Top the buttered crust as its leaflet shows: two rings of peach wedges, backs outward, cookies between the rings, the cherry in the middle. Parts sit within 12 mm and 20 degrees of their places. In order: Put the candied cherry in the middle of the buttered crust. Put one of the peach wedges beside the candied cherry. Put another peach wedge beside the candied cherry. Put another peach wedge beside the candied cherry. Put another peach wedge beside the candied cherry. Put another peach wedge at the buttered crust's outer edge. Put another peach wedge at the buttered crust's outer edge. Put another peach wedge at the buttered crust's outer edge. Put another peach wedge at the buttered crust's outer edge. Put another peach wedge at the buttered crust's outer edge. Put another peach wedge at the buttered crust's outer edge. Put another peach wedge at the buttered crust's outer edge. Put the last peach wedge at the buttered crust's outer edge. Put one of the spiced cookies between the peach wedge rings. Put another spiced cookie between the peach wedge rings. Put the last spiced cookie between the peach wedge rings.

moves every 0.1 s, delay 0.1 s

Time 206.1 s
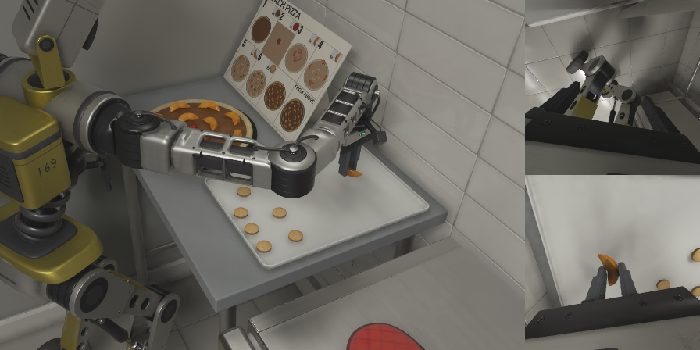C539 R559702511501600498425499434022e519656453 L389763559517597483599484506110e324723525

R436501517498491503500
R437501518498491503500
R437500519498490502500
R436500518498490502500
R436501517498491503500e506500525
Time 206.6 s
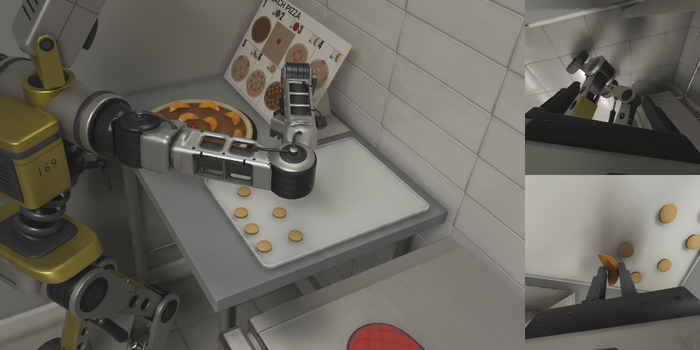C539 R521702522499600494440495420022e519657452 L389763559517597483599484506110e324723525

R436501518497491503500e507499531
R436500518498491503500e506499539
R436500518498490502500e505499544
R437500518499490502500e501500551
R437500518499491502500
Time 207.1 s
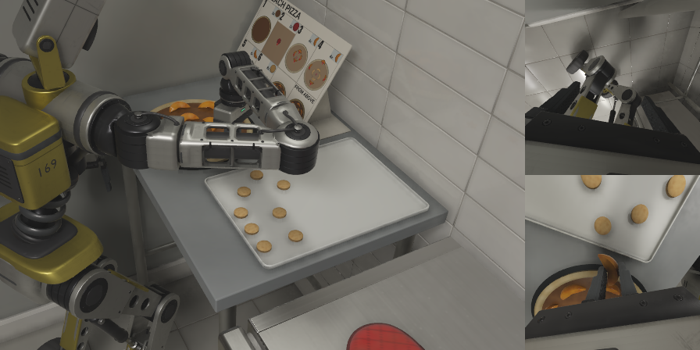C539 R490702530498599490453490412022e522656470 L389763559516597483599484506110e324724525

R438503517499491503500
R441506516500492502500
R453512513500493502500
R470518509
R485518505500498501500
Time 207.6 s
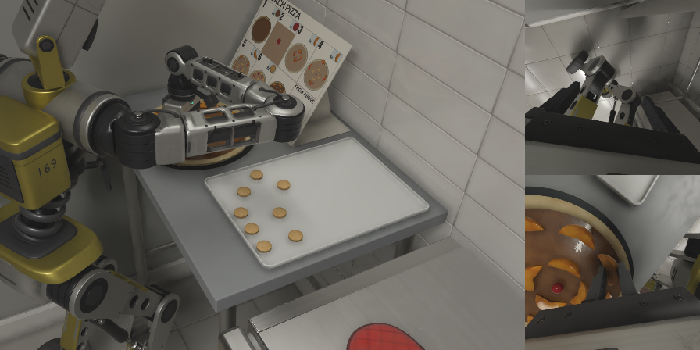C539 R459705538497599488468488406022e517658500 L389763559517597483599484506110e324724525

R494514502
R498509500
hold
R501500500
hold
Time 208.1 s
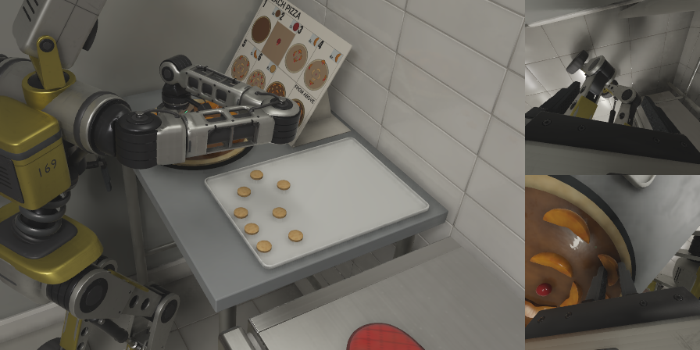C539 R455711539496599488469487406022e515662503 L389763559517597483599484506110e324724525

R501500500500500500510
R500500500500500500508
hold
R500494500
R500485500
R509478497501504499500
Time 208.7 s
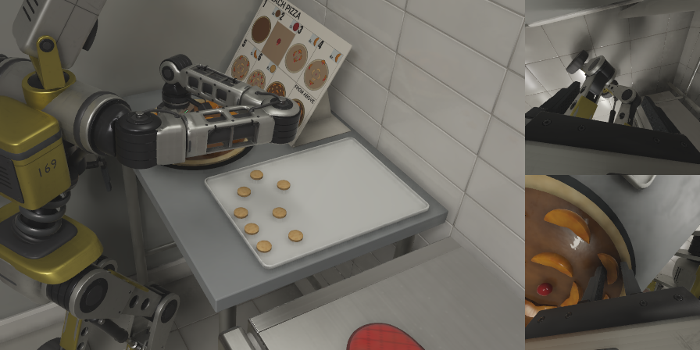C539 R455710539496599488469487406030e515662503 L389763559517597483599484506110e324724525

R524475491502511498500
R541481484503518498500
R552491480503523497500e515492436
R558498478504526497500
R560499478505527497500
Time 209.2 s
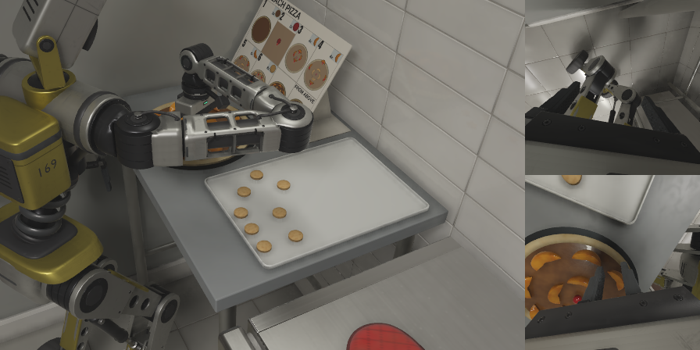C539 R471700533497600493447492416030e521656484 L389763559517597483599484506110e324724525

R558501477504527497500
R555504479502525498500
R544510483501520498500
R530515489500514499500
R516516494500507499500
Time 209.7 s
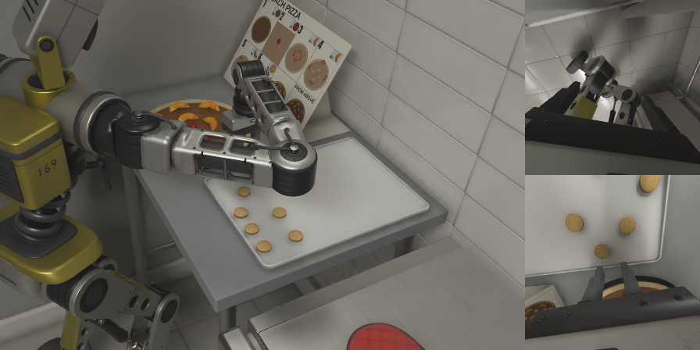C539 R501702522500600500414500448030e519656453 L389763559517597483599484506110e324724525

R507512498500503499500
R501506500
R499502500500500500500
R499501500
hold
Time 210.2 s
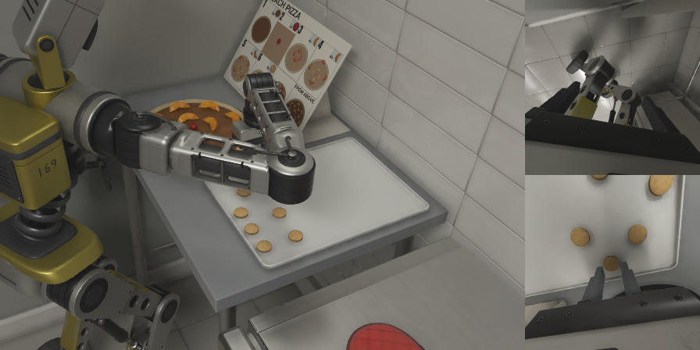C539 R505707520500600500411500455030e518657450 L389763559517597483599484506110e324724525

R500500500500500500514
R500501501
R501504501
R501509501
R501514501
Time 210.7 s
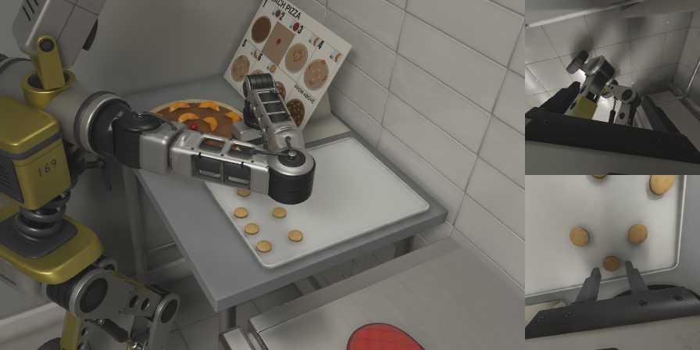C539 R505708521500600500411500455044e518657450 L389763559517597483599484506110e324724525

R500513500
R500509500
R500505500
hold
hold
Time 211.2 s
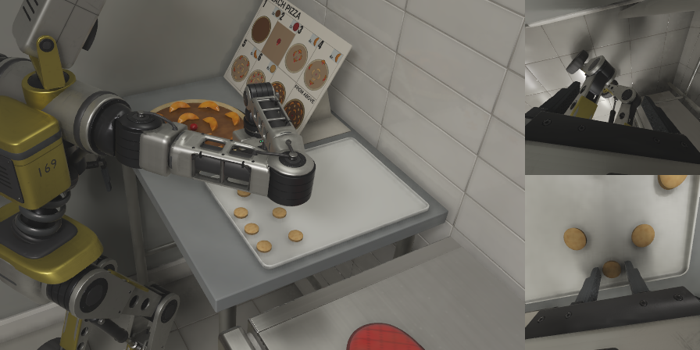C539 R505714521500600500411500455044e518659450 L389763559517597483599484506110e324724525

R500500500500500500496
hold
R500500500500500500496
hold
R500500500500500500496
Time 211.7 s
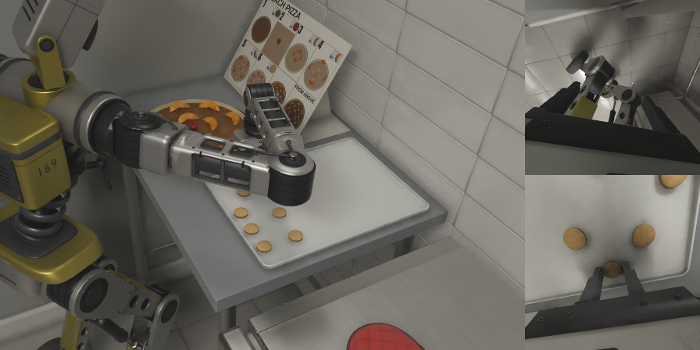C539 R506714521500600500411500455035e518659450 L389763559517597483599484506110e324724525

hold
R500500500500500500496
hold
R500500500500500500496
R500494500500500500505
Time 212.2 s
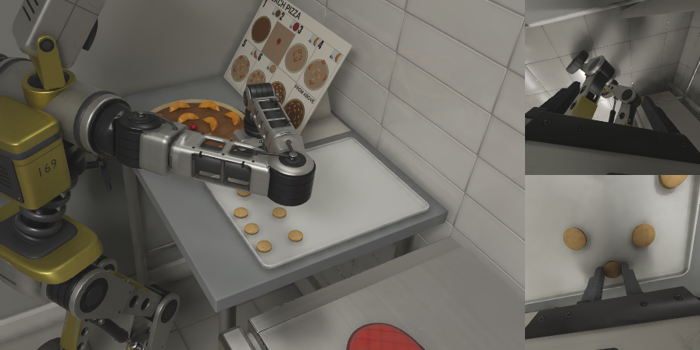C539 R506714521500600500411500455031e518659450 L389763559517597483599484506110e324724525

R500484500
R492477504500505500500
R479474511500512500500e506494519
R465479520500521500500e510494532
R454489526500528500500e509497548
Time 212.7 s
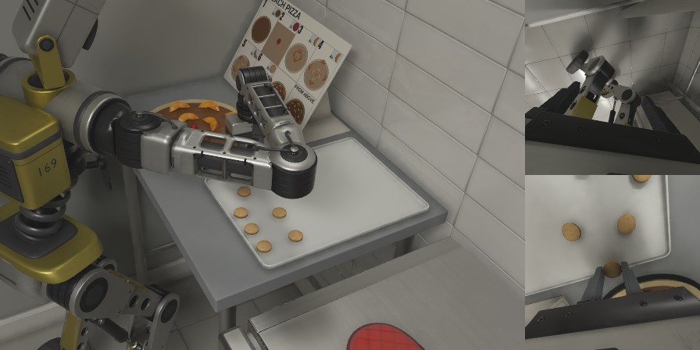C539 R499704524500600500406500466031e519657453 L389763559517597483599484506110e324723525

R448497529500532500500e507499558
R446500530500534501500e502499563
R445500530500534501500
R446500531501534501500
R448503529501533501500
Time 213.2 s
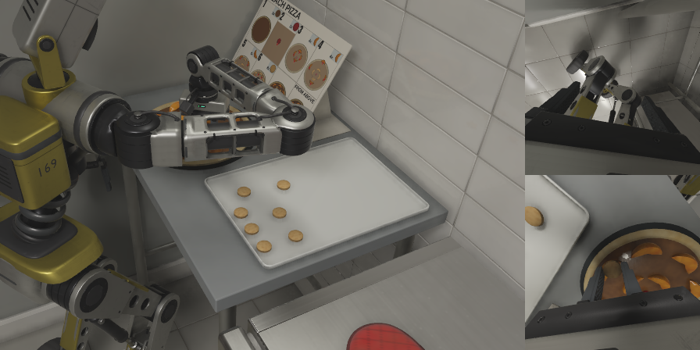C539 R471702540501600499403501525031e521656485 L389763559516597483599484506110e324724525

R452507527501531501500
R462513521500524500500
R476519513500515500500
R489519507501508501500
R497515503
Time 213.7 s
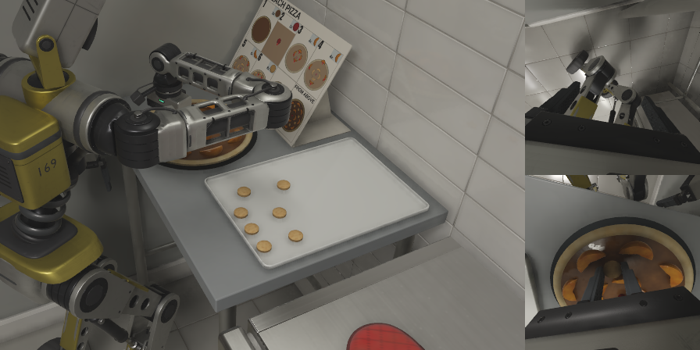C539 R451708551500600499423501563031e511658511 L389763559517597483599484506110e324724525

R500509501
Re501498499
Le499499501
hold
hold
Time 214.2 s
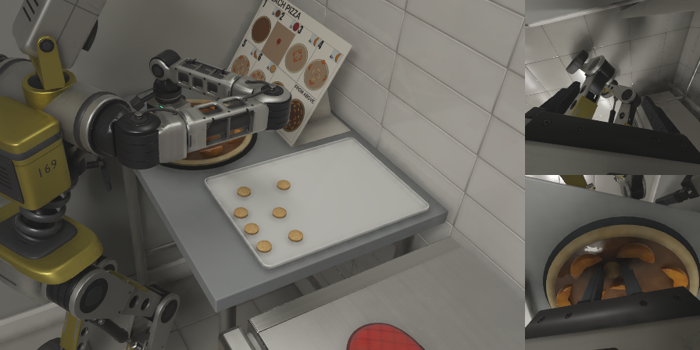C539 R451711551500600500423500564031e511659512 L389763559517597483599484506110e324724525

R500500500500501500512
hold
hold
R500494500
R500485500
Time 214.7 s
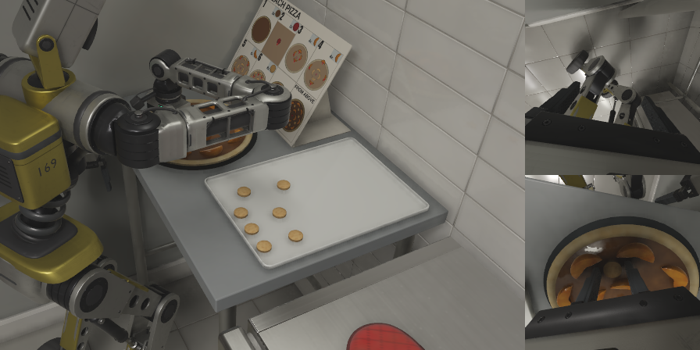C539 R451711551500600500424500565043e511659512 L389763559517597483599484506110e324723525

R506477493499498500500
R517474482498495501500
R530480470498493502500
R539490461498491502500
R544497456497489502500
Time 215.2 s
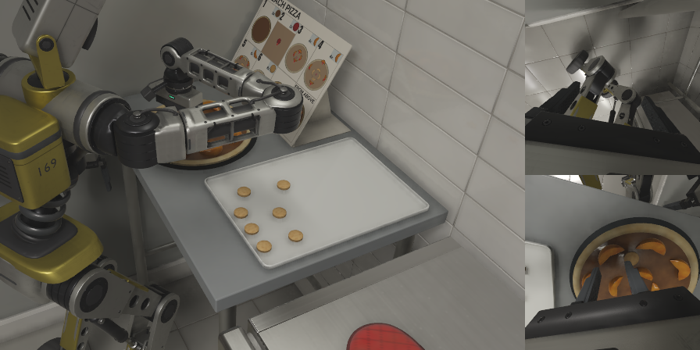C539 R460700542498600498419499559043e516654502 L389763559517597483599484506110e324723525

R545500454496489501500
R545501454496489501500
R545500454496489502500
R544502455495489502500
R542504458496490501500
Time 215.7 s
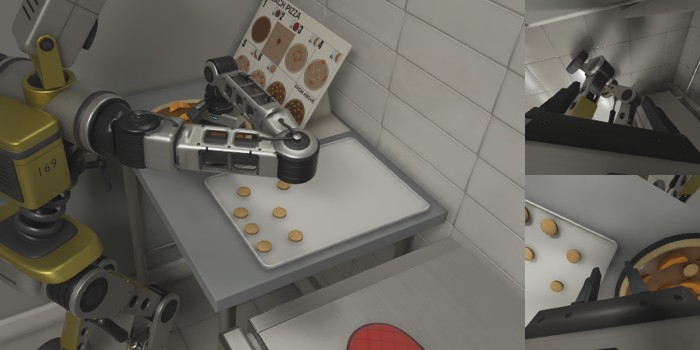C539 R484700517495600492409499541043e521656463 L389763559517597483599484506110e324723525

R534509467497492500500
R524515477497495500500
R513516487498497500500
R505511495
R501506499
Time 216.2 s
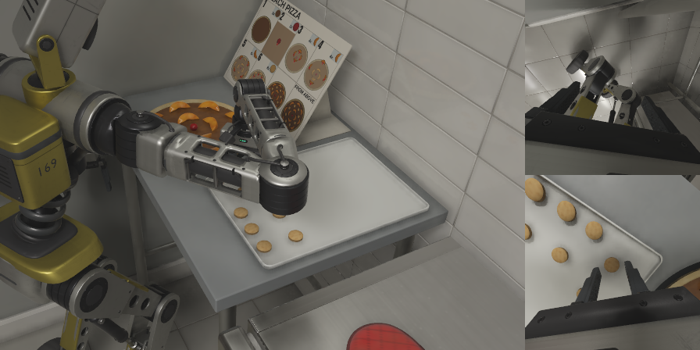C539 R497706504495599487405499531043e514656441 L389763559517597483599484506110e324723525

hold
hold
R500502500
R500509501
R501516501
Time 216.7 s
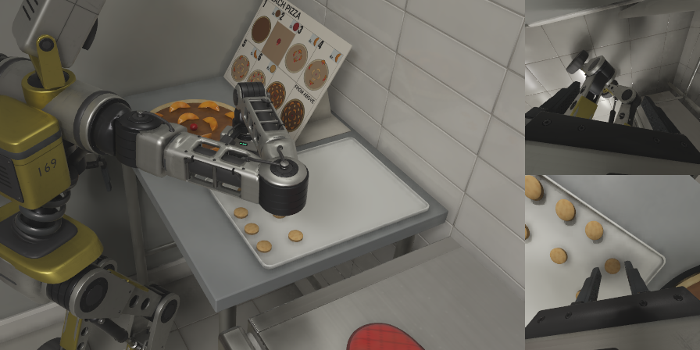C539 R498708504496599487405500531043e514656440 L389763559517597483599484506110e324723525

R501515500
R501510500
R500505500
hold
hold
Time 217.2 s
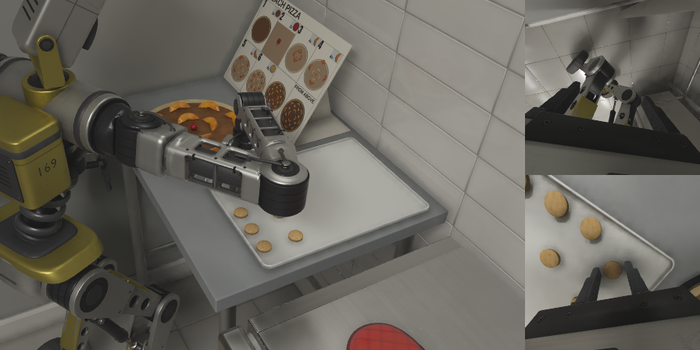C539 R498714504496599487405500531043e514657441 L389763559517597483599484506110e324723525

hold
R500500500500500500496
hold
hold
R500500500500500500496
hold
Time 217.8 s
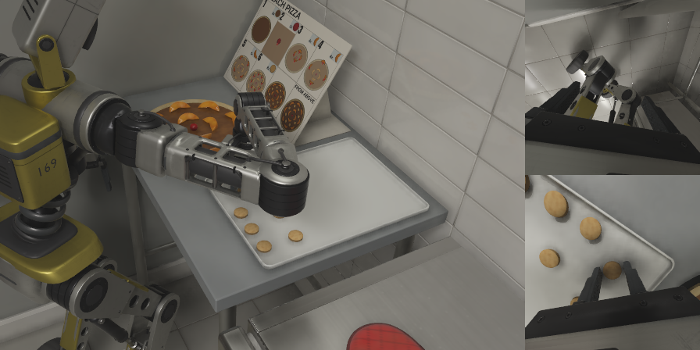C539 R498714504496599487405500531035e514657441 L389763559517597483599484506110e324723525

R500500500500500500496
hold
R500500500500500500496
hold
R500500500500500500496
R500495500500500500505
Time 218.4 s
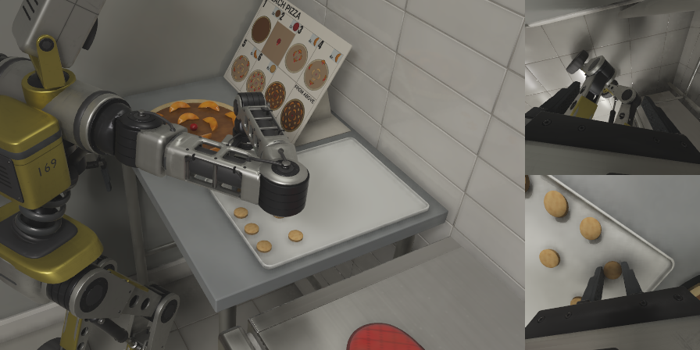C539 R498714504496599487405500531031e514657441 L389763559517597483599484506110e324723525

R500485500
R495477507500498500500
R486474519500495500500
R476480533499491500500e518499550 Le500500501
R467490544499488500500
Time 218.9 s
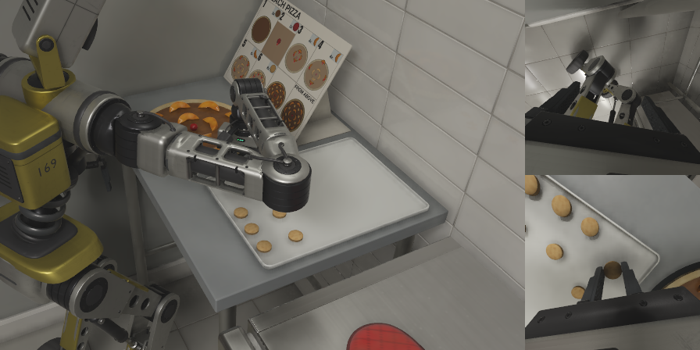C539 R495705508496599487404500527031e517657446 L389763559517597483599484506110e324723525

R463497550500487500500
R461500551501486500500
R462502550501486500500
R464506548500487501500
R471512538500490501500e487504550
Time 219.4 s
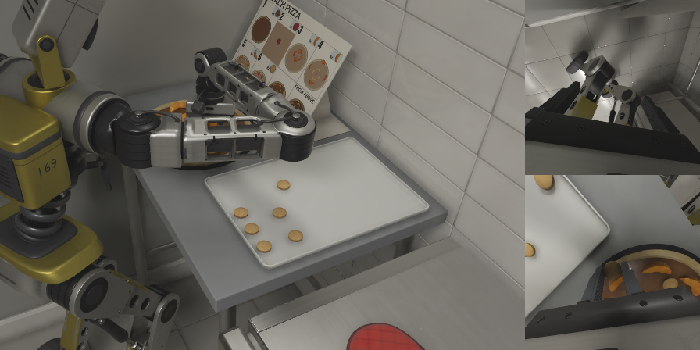C539 R476702534500599486400501503031e521658486 L389763559516597483599484506110e323723525

R481519525501494500500e489506531
R491520514501497500500
R497516505
R500509501
R500504500
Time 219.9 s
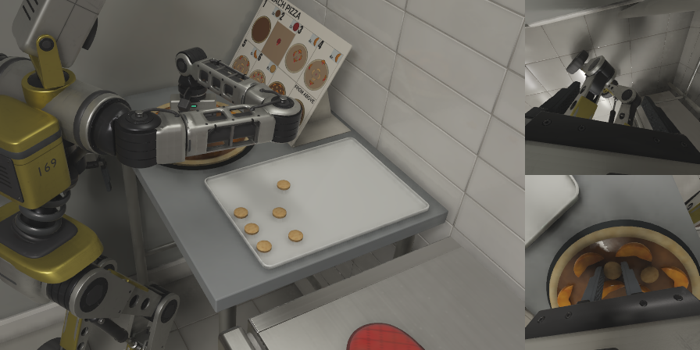C539 R466710546502599485400501492031e516661502 L389763559517597483599484506110e323723525

hold
hold
hold
R500500500500499500512
hold
hold
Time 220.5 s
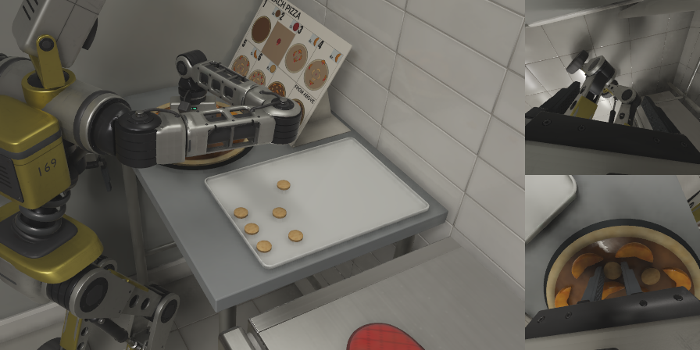C539 R466711546501599486400500492031e516662502 L389763559517597483599484506110e323723525

hold
R500495500
R500485500
R507478495501498500500
R519475487502494501500e510481477
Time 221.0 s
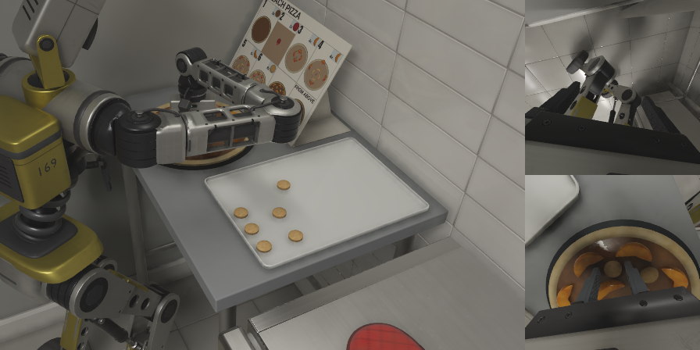C539 R466708546502599486400500491043e516660502 L389763559517597483599484506110e323723525

R534479479502489501500e514479457
R545489472503485501500e513489443
R551497468503483501500
R553499467503482501500
R553500466503481501500
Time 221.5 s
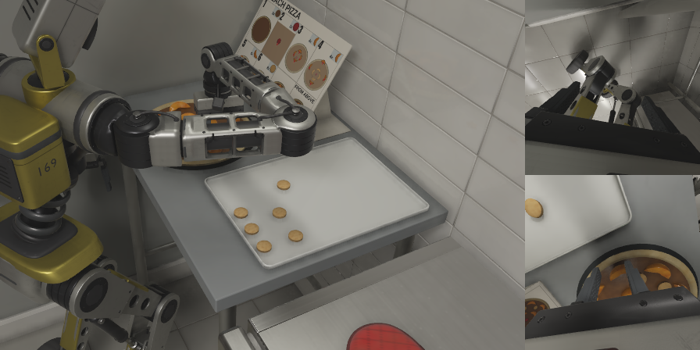C539 R486700534502600492405500470043e522654478 L389763559517597483599484506110e323723525

R552500466503481501500
R551502468503482501500
R548504470503483501500
R539509475502486501500
R527514482501490501500
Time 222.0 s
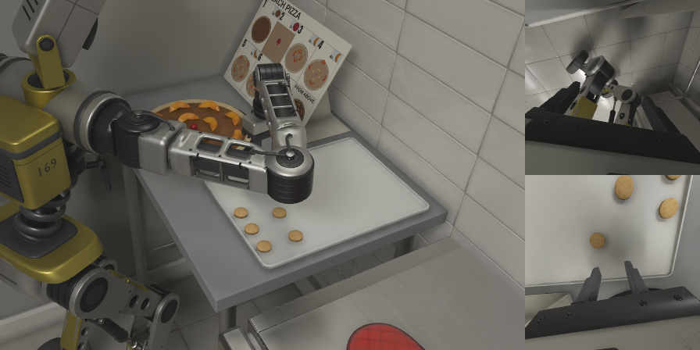C539 R513701516501600499420500440043e517655446 L389763559517597483599484506110e323723525

R515516490
R506512497500498500500
R501507500
hold
hold
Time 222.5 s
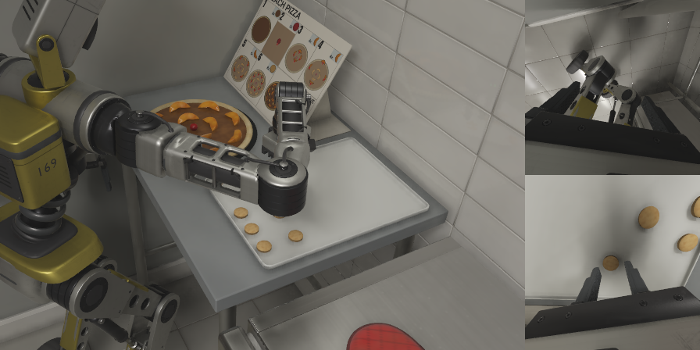C539 R521707511500600500426500433043e514656440 L389763559517597483599484506110e323723525

hold
R501509501
R502517501
R501516500
R500510500
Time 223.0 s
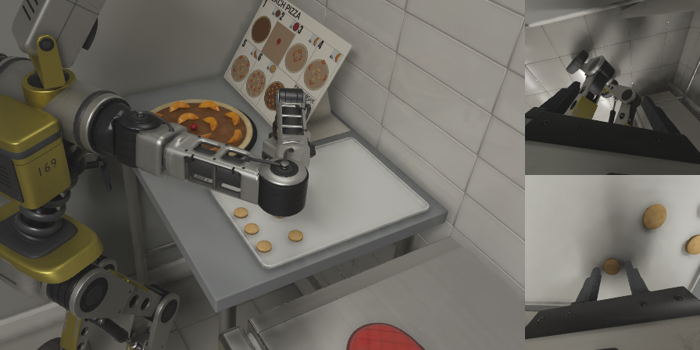C539 R522711512500600500426500433043e514656440 L389763559517597483599484506110e323723525

hold
hold
hold
R500500500501500500496
hold
R500500500
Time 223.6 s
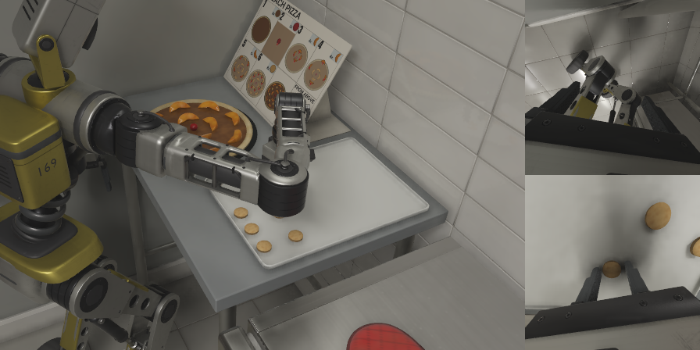C539 R522714512500600500426500433042e514656440 L389763559517597483599484506110e323723525

R500500500500500500496
hold
R500500500500500500496
hold
R500500500500500500496
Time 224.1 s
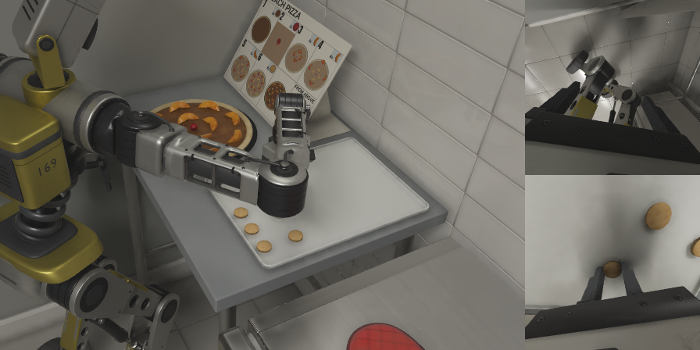C539 R522714511500600500426500433031e514656439 L389763559517597483599484506110e323723525

hold
R500500500500500500496
R500495500500500500505
R500485500
R494477507
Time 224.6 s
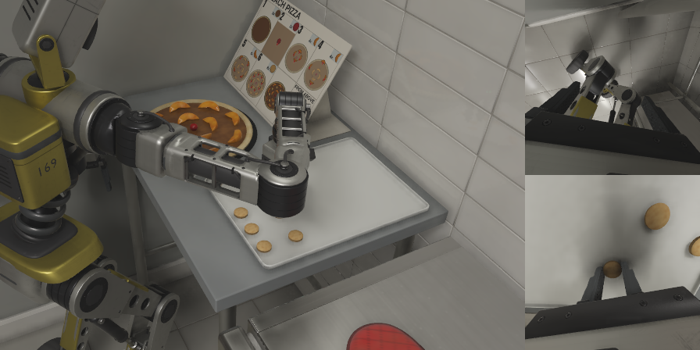C539 R522712511500600500426500433031e514656439 L389763559517597483599484506110e323723525

R481474520499498500500
R468478534499497500500
R458489544500496500500
R454497549500496500500e515500559
R452500551500495500500e511498564
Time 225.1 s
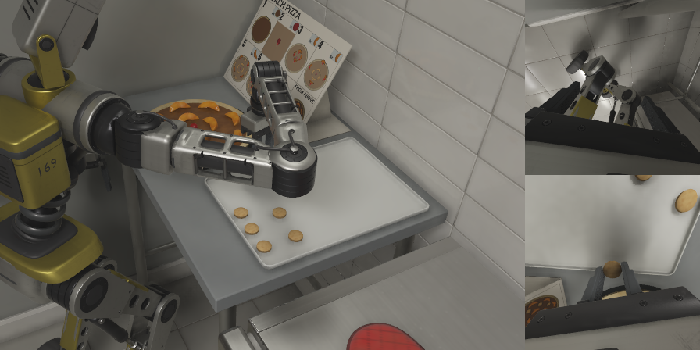C539 R507702527500600500429500429031e519657454 L389763559517597483599484506110e323723525

R452502550500495500500
R454505547501496500500
R462511539501497501500
R475519526501498501500
R487521514
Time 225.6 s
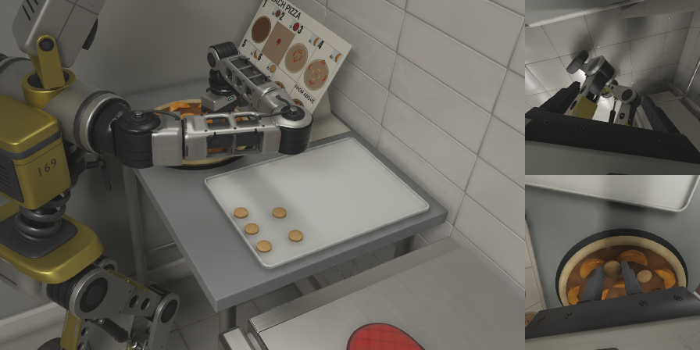C539 R483705551500600500435500424031e520658488 L389763559517597483599484506110e323723525

R495517505500499500500
R499510501
hold
hold
hold
R501500500500500500512
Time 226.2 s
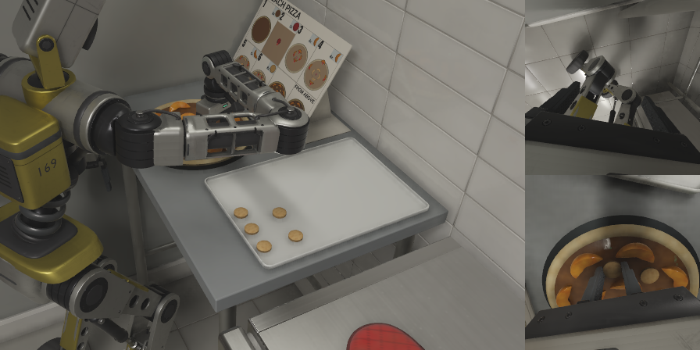C539 R481712554500600500435500424031e519661493 L389763559517597483599484506110e323723525

hold
hold
hold
R500495500
R500485500
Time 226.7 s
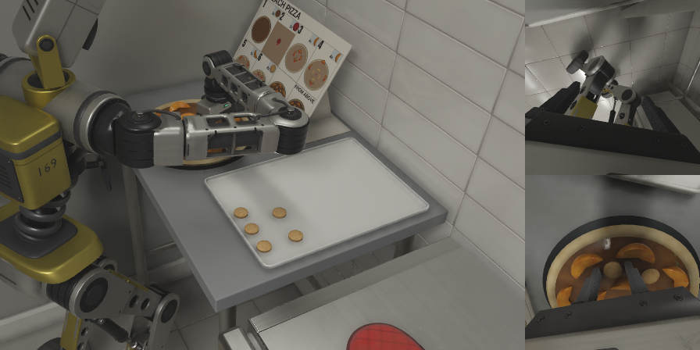C539 R481712554500600500435500424043e519661493 L389763559517597483599484506110e323723525

R502477491501497501500
R505474476502491502500
R509479459502484503500
R511489446502479505500
R512497438502476506500
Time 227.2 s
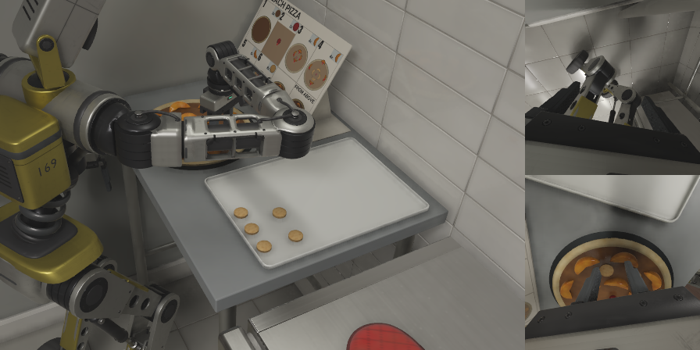C539 R484701544498600502446501416043e521657481 L389763559517597483599484506110e323723525

R513500435502475507500
R513500435502474507500
R513500435501474507500
R513501436500475507500
R513503438499476506500e460495442
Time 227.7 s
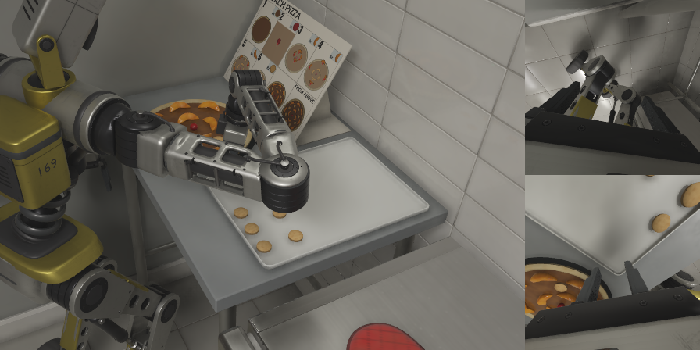C539 R490700513486599503485501401043e513655438 L389763559517597483599484506110e323723525

R510508448499480505500
R507514464499486504500
R505516479498492502500
R502512492
R501507498
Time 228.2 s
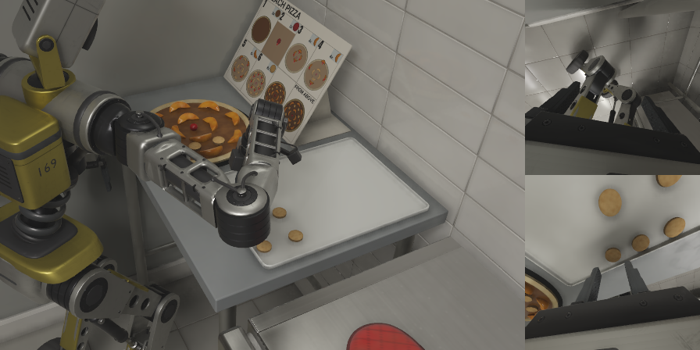C539 R495705486476597495521500402043e497653417 L389763559517597483599484506110e323723525

R500503500500500500500
hold
hold
R501509500
R502517501
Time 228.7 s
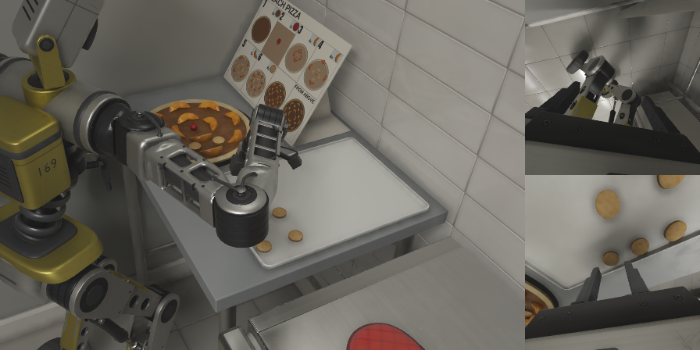C539 R496707486476597495521500402043e496653417 L389763559517597483599484506110e323723525

R502515501
R501509500
R500505500
R500502500
hold
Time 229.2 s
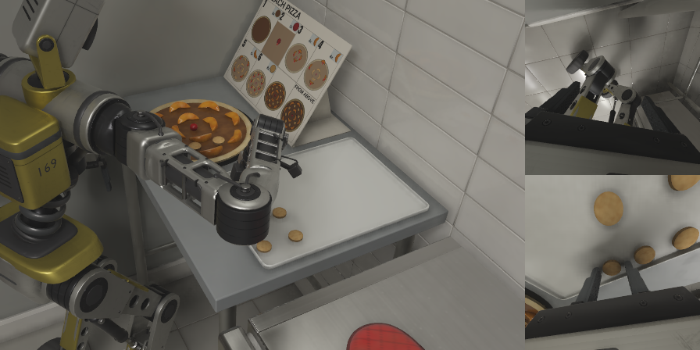C539 R496713486476597495521500402043e497652418 L389763559517597483599484506110e323723525

hold
R500500500500500500496
hold
R500500500500500500496
hold
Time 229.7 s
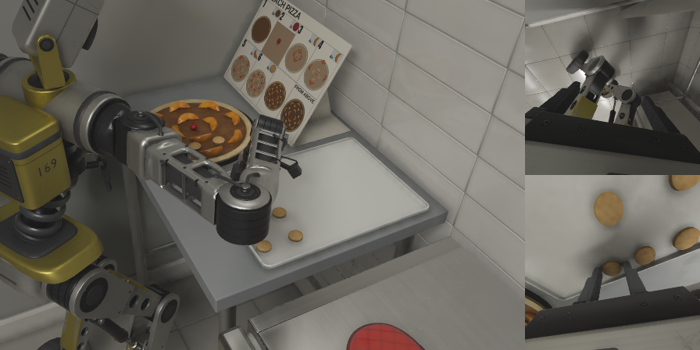C539 R496713486477597495521500402039e497652418 L389763559517597483599484506110e323723525

R500500500500500500496
hold
R500500500500500500496
hold
R500494500500500500496
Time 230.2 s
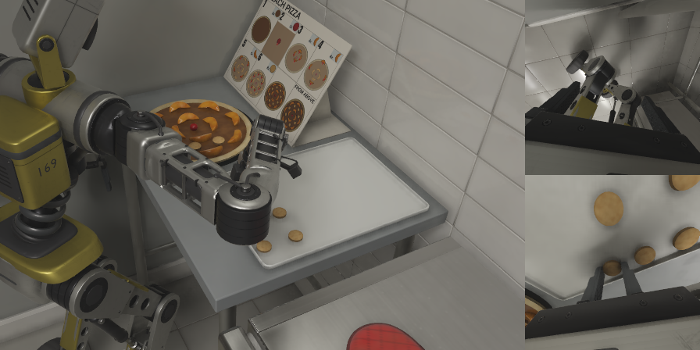C539 R496713486477597495521500402031e497652418 L389763559517597483599484506110e323723525

R500485500500500500505
R499478509
R497475525500501500500
R495479543500502500500
R494489557500503500500
